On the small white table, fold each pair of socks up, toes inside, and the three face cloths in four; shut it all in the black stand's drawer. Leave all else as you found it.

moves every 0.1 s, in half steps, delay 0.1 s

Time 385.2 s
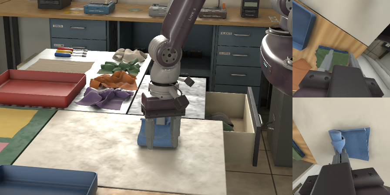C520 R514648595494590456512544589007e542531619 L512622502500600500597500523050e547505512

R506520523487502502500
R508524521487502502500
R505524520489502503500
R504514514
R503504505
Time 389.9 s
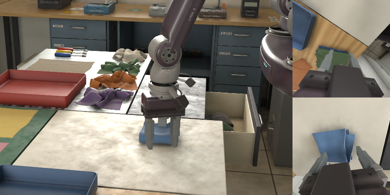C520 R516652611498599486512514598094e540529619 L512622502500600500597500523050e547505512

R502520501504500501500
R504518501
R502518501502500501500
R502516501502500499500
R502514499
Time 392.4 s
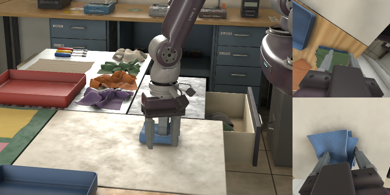C520 R517660609497598482513518598076e540537619 L512622503500600499597500523050e547505512

R500502494496498499497
R499502496496500499500
R499502498496500501497
hold
R501502498498498499497
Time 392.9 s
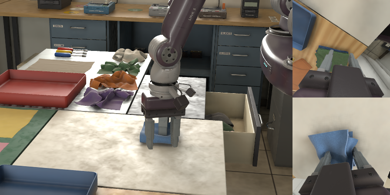C520 R517660608497598481512519597071e540537619 L512622502500600499597500523050e547505512

hold
R501502498498500499497
hold
R502502501499500502497
hold
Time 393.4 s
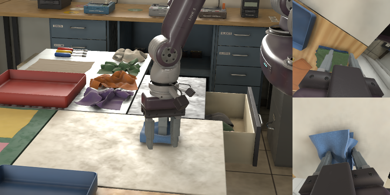C520 R516660608498598481512519597062e540538619 L512622502500600499597500523050e547505512

R502502501500500500497
hold
R502500501498500499497
hold
R502500501500500500497
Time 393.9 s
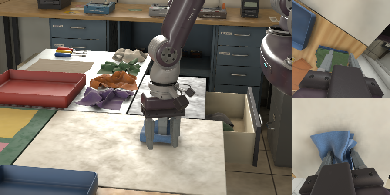C520 R516660608498598480512520597057e540538619 L512622502500600500597500523050e547505512

hold
R501502502502500501497
hold
R503500503500500500497
hold
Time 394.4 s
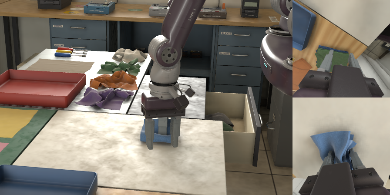C520 R516660608498598480512520597049e540538619 L512622502500600500597500523050e547505512

R504502501502500501497
hold
R504500501500500500497
hold
R503502503500500500497
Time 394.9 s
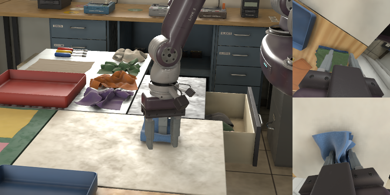C520 R516660608498598480512520597044e540538619 L512622502500600500597500523050e547505512

hold
R503502503502500501497
hold
R503502503502500501497
hold
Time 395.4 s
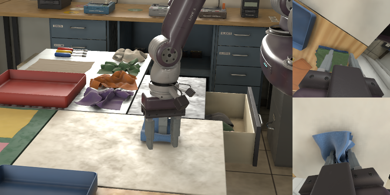C520 R516660608497598480512520597038e540538619 L512622502500600500597500523050e547505512

R504502501501500498497
hold
R503504503500500500497
hold
R503502503502500501497
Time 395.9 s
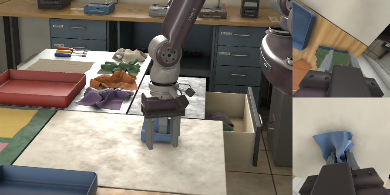C520 R516660608498598480512520597033e540538619 L512622502500600500597500523050e547505512

hold
R503504503502500501497
hold
R503502503500500500497
hold
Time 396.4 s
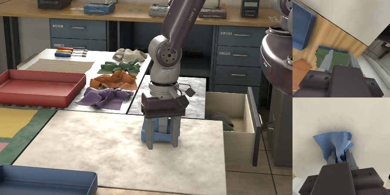C520 R516660608497598480512520597028e540538619 L512622502500600500597500523050e547505512

R503502503500500500497
hold
R503502503502500499497
hold
R504504501502500501497
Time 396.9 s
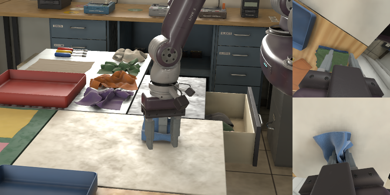C520 R516659608498598480511520597026e540538619 L512622502500600500597500523050e547505512

hold
R503502503500500500497
hold
R503504503500500500497
hold
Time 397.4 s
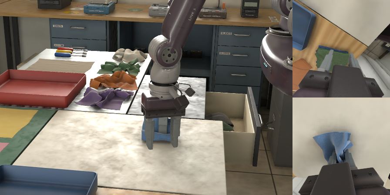C520 R516660608498598480512520597025e540538619 L512622502500600500597500523050e547505512

R504502501502500501497
hold
R503504503501500498497
hold
hold
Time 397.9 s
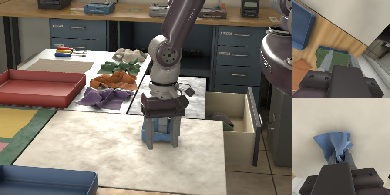C520 R516660608498598480512520597025e540538619 L512622502500600500597500523050e547505512

hold
R505492504502500501500
R505480504
R505472504502500501497
R505470504502500501497
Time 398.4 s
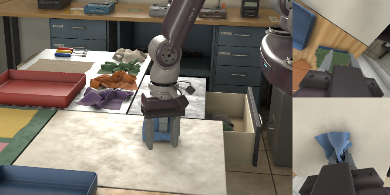C520 R516657608498598481512519597024e540536619 L512622502500600500597500523050e547505512

R509470505
R509470505502500499497
R510472509
R511472514502500501497
R517472520502500501500
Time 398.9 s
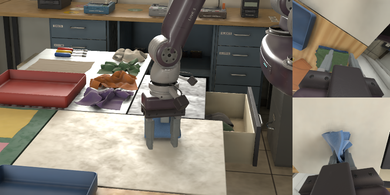C520 R518650609498598483512517598023e542528619 L512622502500600500597500523050e547505512

R522472525502500499497
R524472532
R527472537502500499500
R530474540
R530476538502500501500
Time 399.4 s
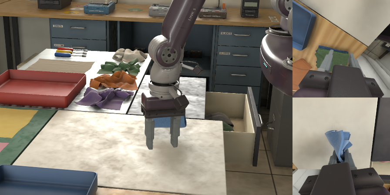C520 R523642617498599485512515598023e545520624 L512622502500600500597500523050e547505512

R521484527
hold
hold
R502500499501500498500
hold
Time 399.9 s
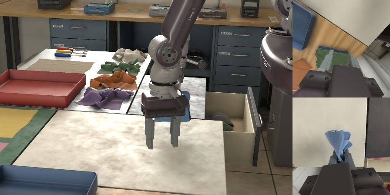C520 R526640622498599486512515598023e548517627 L512622502500600500597500523050e547505512

hold
hold
hold
R524496526502500501500
R544492550
R555492560502500501500
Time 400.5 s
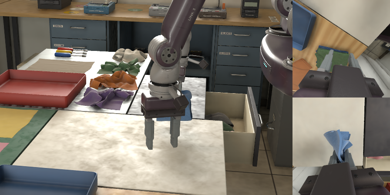C520 R529640625499599487512513598023e548516628 L512622502500600500597500523050e547505512

R557494561
R558496557502500499497
R557496554
R558498552504500499500
R558498550
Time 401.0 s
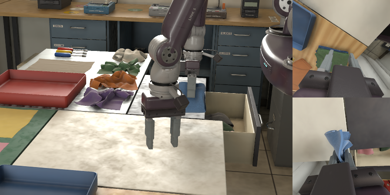C520 R543638640498599488512512598023e557514640 L512622502500600500597500523050e547505512

R559500547
R560500545
R564502544
R568504545
R574510545
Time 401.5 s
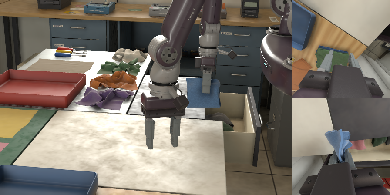C520 R559639652498599489512511599023e569513650 L512622503500600500597500523050e547505512

R575514543
R572518540
R565520536
R553522526
R537524517
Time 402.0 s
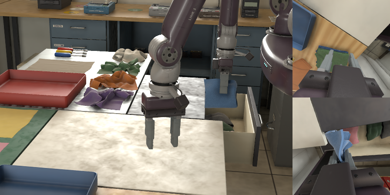C520 R576643663498599489512511599023e582517660 L512622503500600500597500523050e547505512

R522528509
R514532502500500500500
R508538500498500499500
R507542498496500501500
R504548499496500501500e495548517
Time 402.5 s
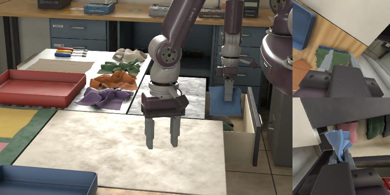C520 R580652664499599488512513598023e586525664 L512622502500600499597500523050e547505512

R504550499496500501500 Le496498499
R504550499496500501500
R504548499495500503500
R502546499495500503500
R503542497496500501500
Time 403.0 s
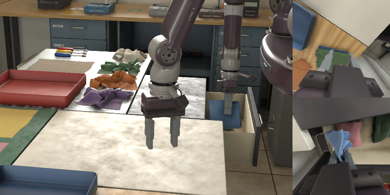C520 R581666664498598482512518598023e585539668 L512622503500600499597500523050e546505512

R501538498496500501500
R498536499496500501500
R496532501496500501500
R494530498496500501500
R490528497496500501500
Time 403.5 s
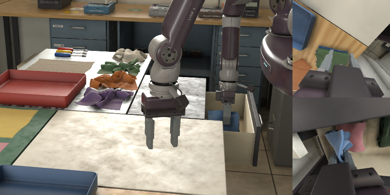C520 R580676664498597478512522597023e585550671 L512622503500600499597500523050e547505512

R490526497
R494516498498500501500
hold
hold
R502498499
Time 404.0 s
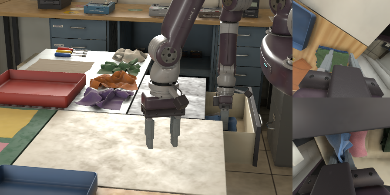C520 R578681663497597476512525596023e583556672 L512622503500600499597500523050e547505512

hold
hold
R498506499498500501500
R497514497
R497518497498500501500
R498516501
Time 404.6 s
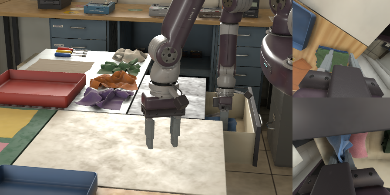C520 R578682663497597475512525596023e583558672 L512622503500600499597500523050e547505512

R497516503
R498518506
R499518510
R500516513
R501516517
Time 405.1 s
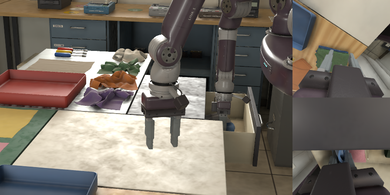C520 R577687665497597474512526596023e583563673 L512622503500600499597500523050e547505512

R501516517
R501514517502500499500
R501514517
R504512516504500501497
R504512516504500501500
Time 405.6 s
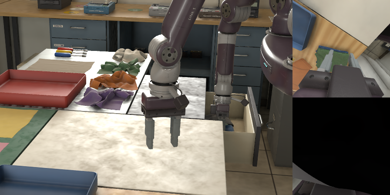C520 R577692669497597475512525596023e583568675 L512622503500600499597500523050e547505512

R504512514
R502510513502500499497
hold
R501502502502500501497
hold
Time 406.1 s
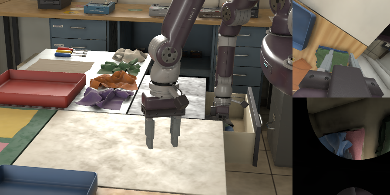C520 R578694672497597476512524596023e584570677 L512622503500600499597500523050e547505512

hold
R501500504504500499505
R502500509508500500515
R501500511509500498500
R502502509509500498509
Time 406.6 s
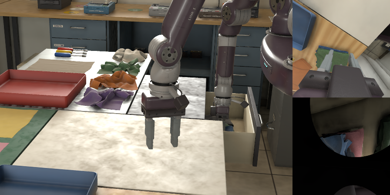C520 R578695673497598479512521597037e584570676 L512622503500600499597500523050e547505512

R502502509509500498500
R502500509508500500510
R503500509508500500500
R503500509509500498509
R501498511509500498500
